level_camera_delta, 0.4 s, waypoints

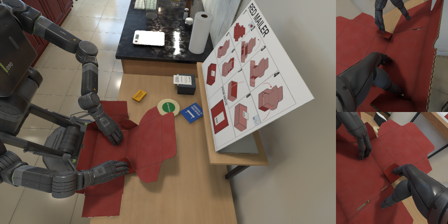R -190 795 209, 15 98 9, 82 -17 54, 96, tips 15 -12 123, 22 103 125, 4 106 125, -12 107 122, -28 104 102. L -245 832 395, 1 100 -1, -73 1 68, 94, tips 16 8 124, 21 -98 126, 4 -105 124, -13 -101 122, -28 -100 104. Base. Camera 1647, 6 82 56, 100 -7 0

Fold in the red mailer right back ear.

R502510512500502500500t500500500i501504499m500499501r500500500l500500500 L498516504503500502485t499490502i500503501m500504502r500500500l500499500 B500500500
